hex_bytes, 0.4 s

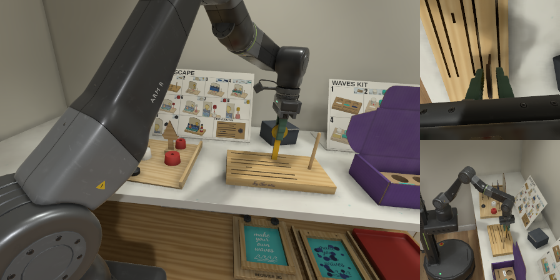R 236 258 634, 0 100 0, 8 0 100, 20. Base. Camera 377, 2 41 91, 100 -5 0

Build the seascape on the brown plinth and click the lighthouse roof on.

83D80B43D7F37FD801D21800800800
